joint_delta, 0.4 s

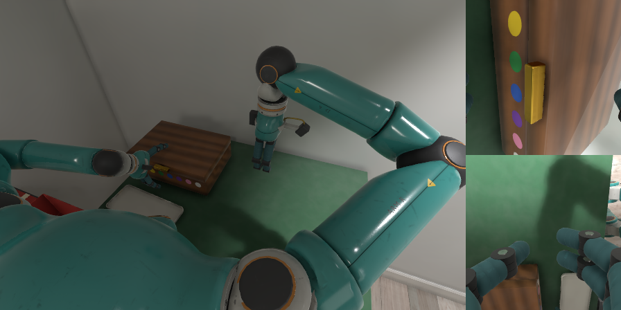R joints 102 69 -50 118 -70 107 84, 394 -180 1073, 0 0 -100, -99 14 0, 24, tips 0 -21 146, 12 20 146, -12 20 147. L joints 63 76 -60 141 -152 74 82, 468 203 890, 70 -9 -71, 71 -9 70, 126, tips 0 75 145, 12 -74 146, -12 -74 147. Torso joints 442. Base. Camera -30 -217 1479, 71 21 -68, 26 -97 -3

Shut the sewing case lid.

R500500500500500500500499t500500500i500500500m500500500 L569535545507687525458500t500501500i500500500m500500500
